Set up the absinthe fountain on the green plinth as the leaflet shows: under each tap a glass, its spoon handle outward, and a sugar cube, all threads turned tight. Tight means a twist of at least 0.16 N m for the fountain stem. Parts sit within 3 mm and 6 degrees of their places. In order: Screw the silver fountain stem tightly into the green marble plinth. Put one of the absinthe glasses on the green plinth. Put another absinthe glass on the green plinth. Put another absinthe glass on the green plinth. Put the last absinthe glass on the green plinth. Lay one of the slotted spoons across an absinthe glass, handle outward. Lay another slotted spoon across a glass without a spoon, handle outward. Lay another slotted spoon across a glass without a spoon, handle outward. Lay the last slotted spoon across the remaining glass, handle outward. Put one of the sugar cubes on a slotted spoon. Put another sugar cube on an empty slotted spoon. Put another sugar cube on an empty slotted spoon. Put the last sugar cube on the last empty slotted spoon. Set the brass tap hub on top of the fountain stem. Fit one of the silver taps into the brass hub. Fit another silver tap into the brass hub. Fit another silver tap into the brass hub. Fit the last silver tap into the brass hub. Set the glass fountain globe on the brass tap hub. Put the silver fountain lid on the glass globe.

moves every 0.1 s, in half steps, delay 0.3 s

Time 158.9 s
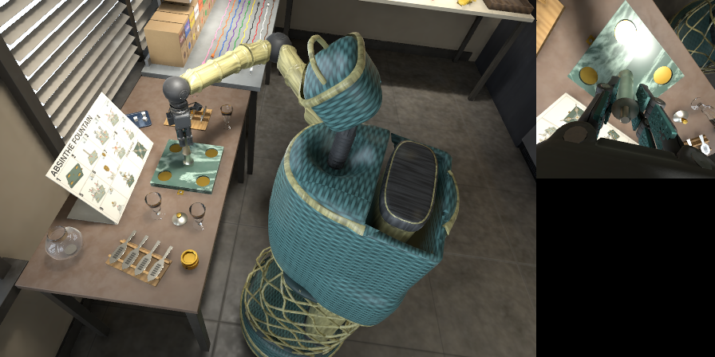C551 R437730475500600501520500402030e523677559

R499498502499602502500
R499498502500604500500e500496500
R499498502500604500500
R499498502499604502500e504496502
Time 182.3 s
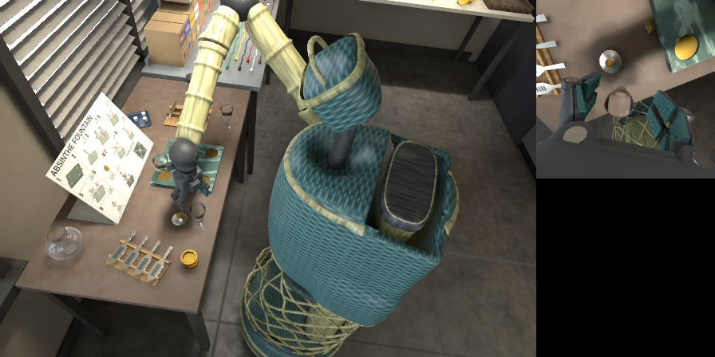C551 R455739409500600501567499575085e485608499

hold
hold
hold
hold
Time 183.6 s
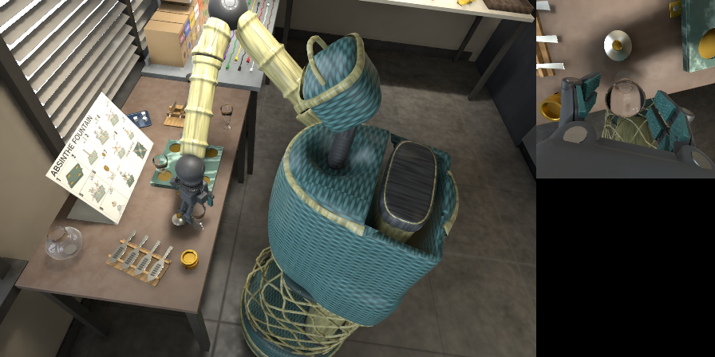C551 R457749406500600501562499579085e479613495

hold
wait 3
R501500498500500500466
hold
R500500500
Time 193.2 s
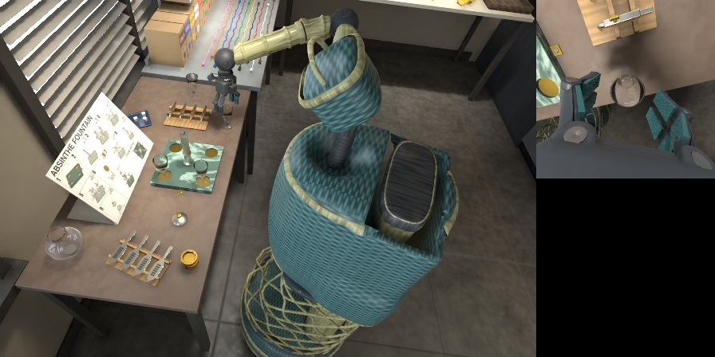C551 R471742542500600500561500579085e584650563

R499512497
R499502497
hold
hold
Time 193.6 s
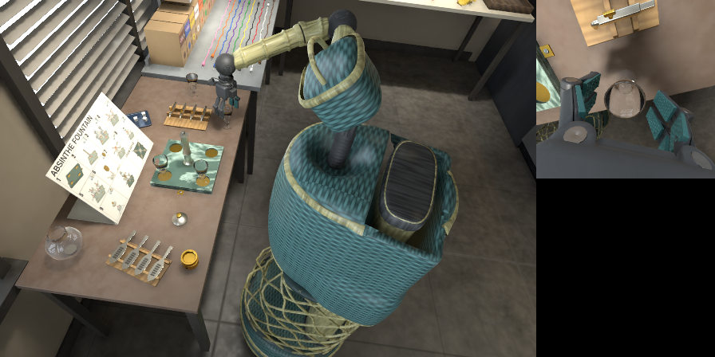C551 R471749543500600499561501579085e583652564

hold
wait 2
R500500500500500500465
hold
R501500498
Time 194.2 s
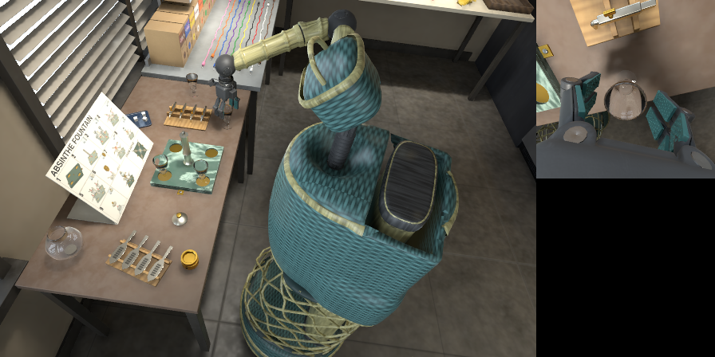C551 R471749543500600500561501579085e584652564

hold
hold
hold
R496474496501500498493
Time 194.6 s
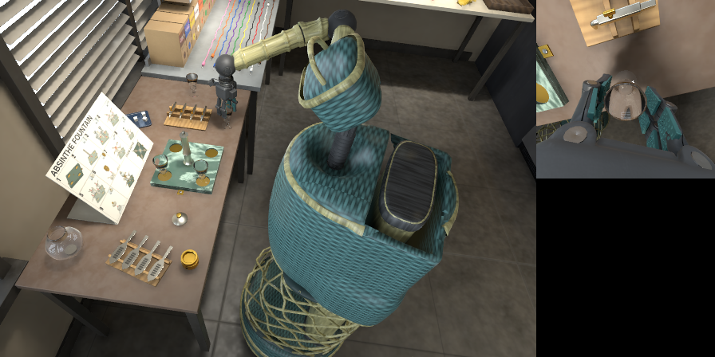C551 R471749543500600499561501579055e584652564

R487450487501500498504
R461448462e461464494
R436462441
R420478428500500500500
R416486426499500502500
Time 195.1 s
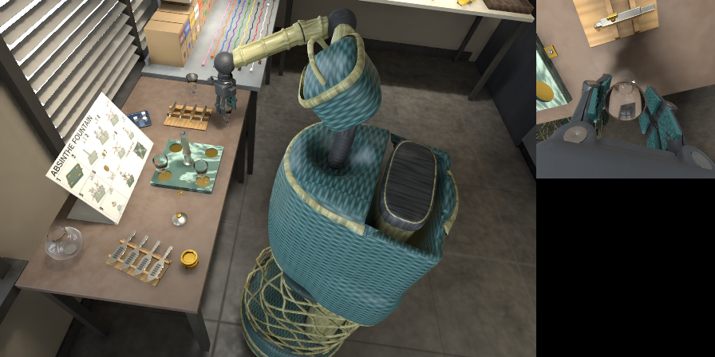C551 R469743541500600500561500579055e580648563

R417490424
R415490424
R415490424
R415490424
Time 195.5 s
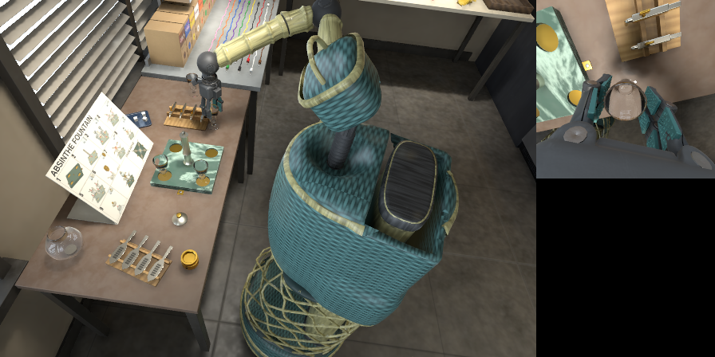C551 R452739526501600500561500579055e556636558

R417490424
R420492428
R429498437
R441506448
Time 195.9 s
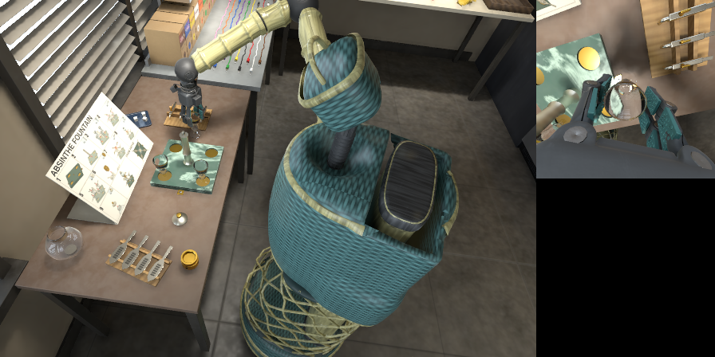C551 R434737510501600500561500579054e533629550

R464516469
R486522488
R498514499
R500504500499500502500
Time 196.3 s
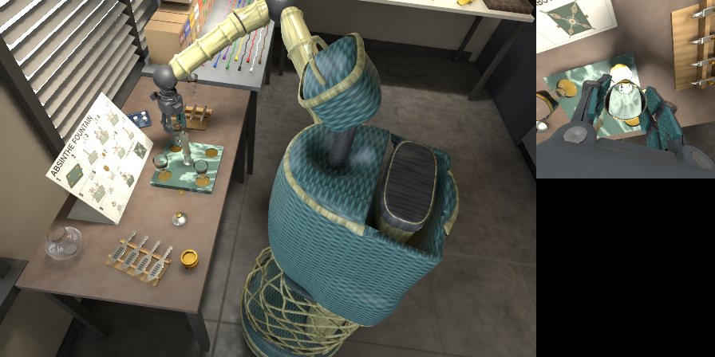C551 R420738497501600500561500579054e518628542

R501498498
hold
hold
hold
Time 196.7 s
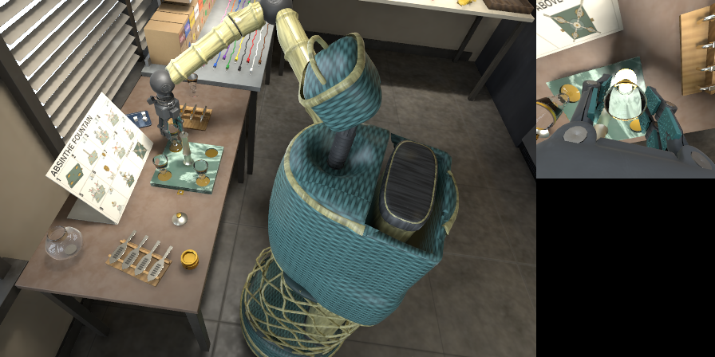C551 R419741497500600499561501579054e517629543

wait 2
R500502500
R500504500
R500508500
R500508500
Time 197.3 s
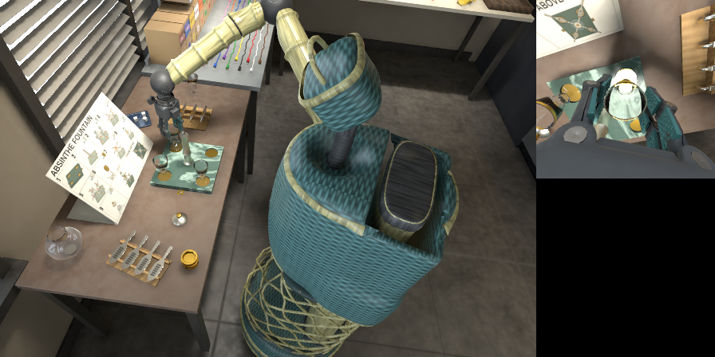C551 R419741497500600499561501579054e517629543

R500508500
R498508499
R499508497
R501508498
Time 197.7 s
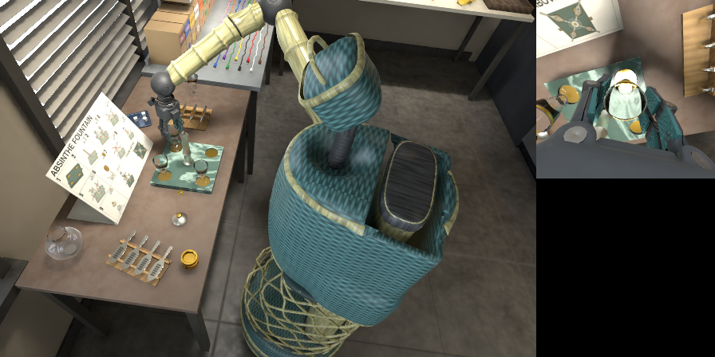C551 R419743497500600499561501579054e517630543

R500508500
R500508500
hold
R500498500
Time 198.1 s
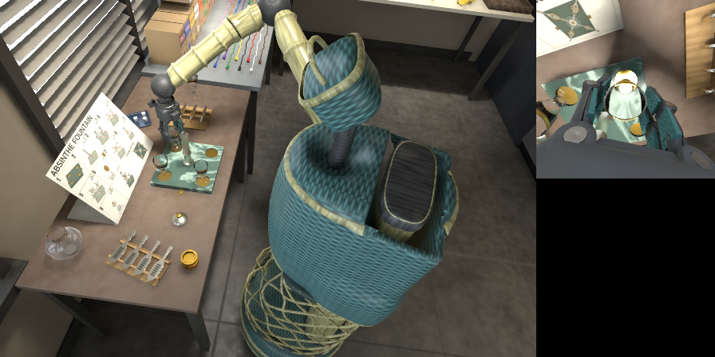C551 R419745497500600499561501579054e516631543

hold
hold
hold
hold
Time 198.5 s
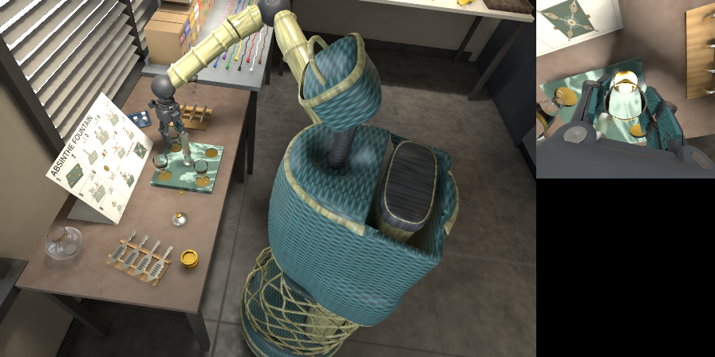C551 R419745497500600499561501579054e516631543

hold
R501498498500500500530
R501500498
hold
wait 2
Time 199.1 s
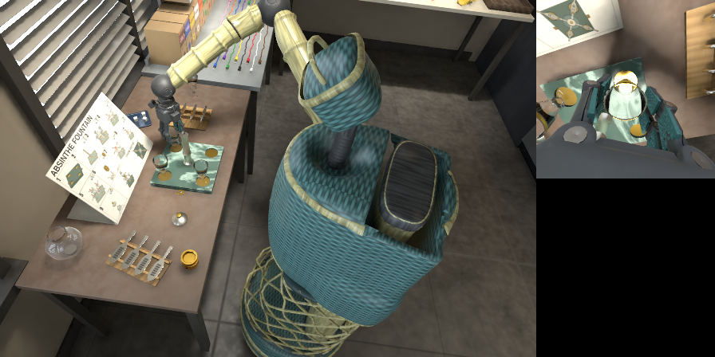C551 R419745497500600499561501579068e516631543

hold
R500474500
R501446503502498501500
R501422516502492501500
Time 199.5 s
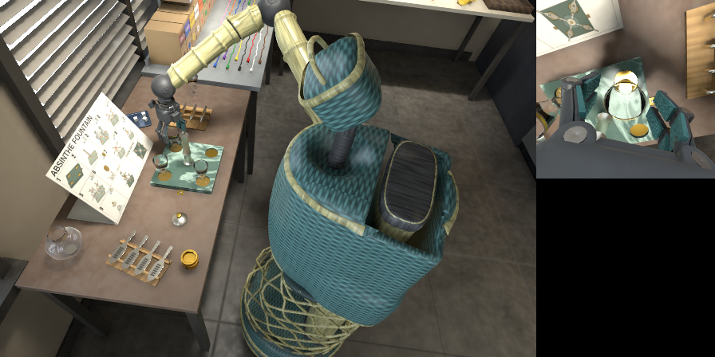C551 R419745497500600499561501579085e516631543

R501416534500486500500
R501432564500478500500
R504460589501470498500
R502488602501464498500
